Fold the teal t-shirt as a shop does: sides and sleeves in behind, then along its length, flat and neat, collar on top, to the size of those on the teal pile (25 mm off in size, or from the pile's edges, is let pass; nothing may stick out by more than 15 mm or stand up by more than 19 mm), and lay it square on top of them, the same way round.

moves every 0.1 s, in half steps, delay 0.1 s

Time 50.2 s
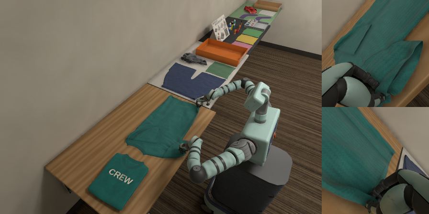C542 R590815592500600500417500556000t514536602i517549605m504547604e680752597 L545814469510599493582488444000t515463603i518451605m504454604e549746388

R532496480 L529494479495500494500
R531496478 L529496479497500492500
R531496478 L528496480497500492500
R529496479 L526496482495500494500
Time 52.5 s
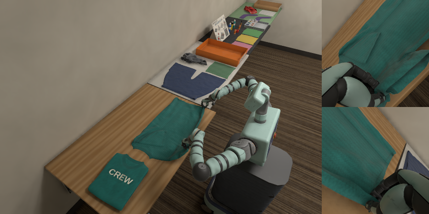C542 R598810587507600495418509556000t513536602i517549605m504547604e684747598 L545794469516598489581481445000t515463603i518451605m504454604e550734387

R488486507495500494500 L458452528502500503500
R488488507495500494500 L455456530
R489488509497500492500 L454460532501500504500
R489488509497500492500 L452466533502500506500
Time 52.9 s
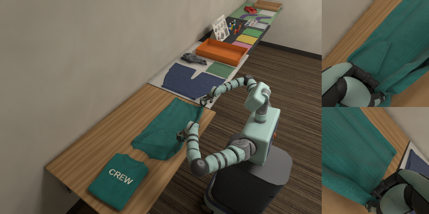C542 R595808589513599491418515555000t513536602i517549605m504547604e680746598 L535784476515598490581482445000t515463603i518451605m504454604e548733393

R486490508495500494500 L449472535505500506500
R486492508495500494500 L447478537505500506500
R487492510496500495500 L446484535505500506500
R487494510496500495500 L445490536505500506500
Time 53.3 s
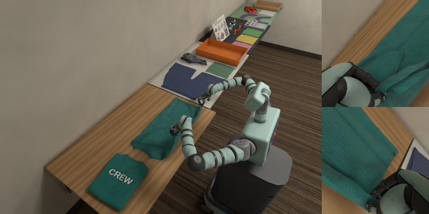C542 R592807591518598488419522555000t513536602i517548605m504547604e675746597 L523779484511599493582487444000t515463603i518451605m504454604e544735400

R486496508497500492500 L446498538503500508500
R485498510497500492500 L446504538503500508500
R485500510495500494500 L447510537505500506500
R486502508495500494500 L447516537505500506500
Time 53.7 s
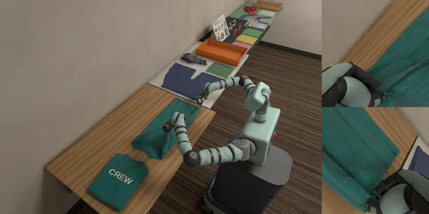C542 R588807593523596485420528554000t513536603i517548605m504547604e670747597 L510779493507600495582491444000t515463603i518451605m504454604e541739409

R487502510496500495500 L448522534503500508500e490520546
R486502508496500495500 L451528531503500508500
R488502507497500492500 L454532532
R488504507497500492500 L455538530504500505500
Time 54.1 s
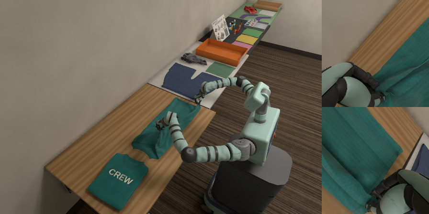C542 R585808596528594481422533553000t513536603i517548605m504547604e665748596 L498785501504600497582495444000t515463603i518451605m504454604e540744419

R489508509496500495500 L458544528
R491508507495500494500 L460548527
R491508507497500492500i500487495 L461550525502500503500
R491508507498500494500 L465554523
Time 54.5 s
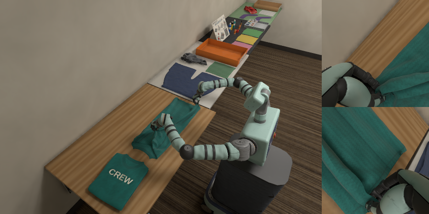C542 R583810597533592478424540551000t513536603i517548605m504547604e660750594 L488795507503600499582497444000t515463603i518451605m504454604e540751429

R491510505496500495500 L472554520501500504500
R492508503496500495500 L477552516501500504500
R495506504498500494500 L483546511
R497506502499500496500 L488538507502500503500
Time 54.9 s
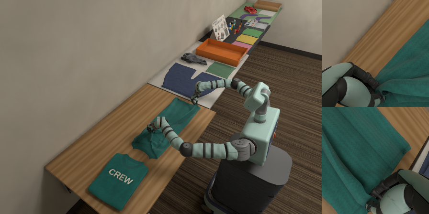C542 R580812599537590475426544550000t514536603i517548605m504547604e655752593 L482807512501600499582498443000t515463603i518451605m504454604e541758437

R498504501499500498500 L494528505
R500502500499500498500 L497520502
hold
L502500499
